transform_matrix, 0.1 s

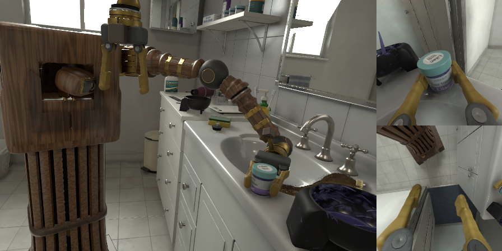R 401 69 212, 0 0 -100, 69 73 0, 76. L 619 316 21, 43 -89 -14, -90 -44 0, 42. Camera 922 -125 285, -78 56 -27, 56 82 9
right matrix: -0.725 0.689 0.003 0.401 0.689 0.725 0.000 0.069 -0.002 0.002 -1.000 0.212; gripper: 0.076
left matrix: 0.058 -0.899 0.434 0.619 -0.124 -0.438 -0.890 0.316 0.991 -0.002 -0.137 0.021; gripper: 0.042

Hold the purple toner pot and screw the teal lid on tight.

left matrix: 0.061 -0.899 0.433 0.619 -0.134 -0.437 -0.889 0.317 0.989 -0.004 -0.147 0.020; gripper: 0.082
